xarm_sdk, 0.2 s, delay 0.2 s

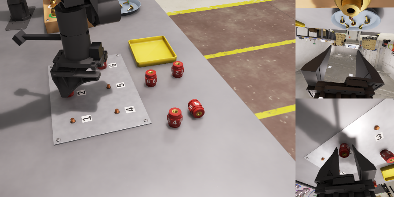R 266 -183 25, 0 1 -100, 22 98 1, 43. L 358 296 106, 89 -6 -46, 10 99 7, 75. Camera 395 -759 435, 8 78 -63, 99 -12 -2
right.set_servo_cartesian([266.2, -183.1, 25.2, 179.7, -0.1, 167.2])
right.set_gripper_position(489)
left.set_servo_cartesian([358.5, 296.0, 106.4, 171.8, 62.4, 166.8])
left.set_gripper_position(850)

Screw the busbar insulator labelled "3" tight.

right.set_servo_cartesian([266.1, -183.5, 24.2, 179.7, 0.1, 218.0])
left.set_servo_cartesian([358.5, 295.9, 106.4, 171.8, 62.4, 166.6])
